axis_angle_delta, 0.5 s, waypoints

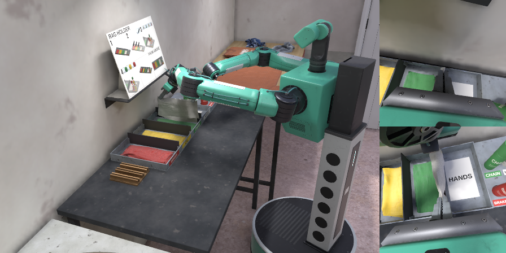R 646 211 147, 47 20 -86, 39 -92 0, 2. L 828 290 142, 58 25 -78, 39 -92 0, 2. Base. Camera -582 1482 922, 62 -63 -47, -72 -69 -3

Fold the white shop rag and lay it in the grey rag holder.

right position: 1.8 -3.7 -2.9; rotation: 0.42 -0.91 0.02 1.6; gripper: 0.4
left position: 1.8 -3.6 -2.4; rotation: -0.62 0.78 0.12 0.6; gripper: 0.4
base: 0.0 0.0 0.0
